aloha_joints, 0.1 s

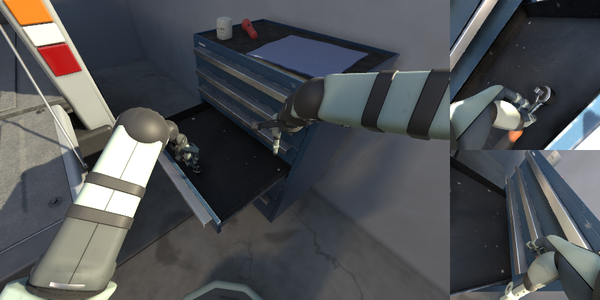R joints 145 12 43 102 45 -9 -4, 551 -91 257, 0 0 -100, 100 0 0, 81, tips 13 -10 103, 18 89 104, 3 90 105, -11 90 102. L joints 112 -9 -32 72 -50 -15 -18, 583 209 55, -19 19 -96, -70 67 26, 9, tips 13 -33 105, 17 -54 107, 3 -55 107, -11 -55 103. Torso joints 480. Camera 134 9 641, 68 8 -73, 12 -99 0
[1.953, -0.153, -0.566, 1.254, -0.873, -0.262, -0.315, 0.11, 0.013, -0.033, 0.105, 0.017, -0.054, 0.107, 0.003, -0.055, 0.107, -0.011, -0.055, 0.103, 2.529, 0.208, 0.747, 1.775, 0.779, -0.160, -0.070, 1.00, 0.013, -0.010, 0.103, 0.018, 0.089, 0.104, 0.003, 0.090, 0.105, -0.011, 0.090, 0.102, 0.480]

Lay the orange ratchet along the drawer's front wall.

[1.906, -0.133, -0.570, 1.253, -0.881, -0.230, -0.371, 0.00, 0.014, -0.056, 0.094, 0.017, -0.040, 0.103, 0.003, -0.047, 0.104, -0.011, -0.054, 0.102, 2.529, 0.209, 0.747, 1.776, 0.779, -0.159, -0.069, 1.00, 0.013, -0.010, 0.103, 0.018, 0.089, 0.104, 0.003, 0.090, 0.105, -0.011, 0.090, 0.102, 0.480]
